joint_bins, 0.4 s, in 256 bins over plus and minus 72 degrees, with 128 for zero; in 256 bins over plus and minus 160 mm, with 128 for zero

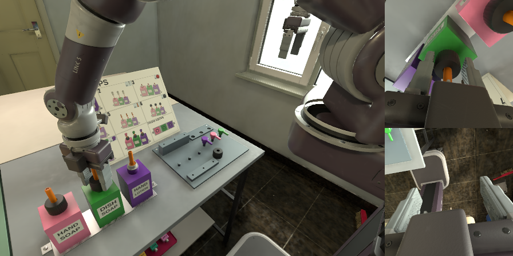R joints 17 4 17 119 0 40 -16, 349 -274 362, 0 -1 -100, 0 -100 1, 94. L joints 37 53 29 66 0 32 85, 430 471 125, 0 0 -100, 84 54 0, 45. Torso joints 860. Base. Camera 35 536 519, 59 -59 -55, -68 -73 5

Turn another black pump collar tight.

128 128 128 128 128 128 128 255 128 128 128 128 129 129 213 122 128 128 128 128
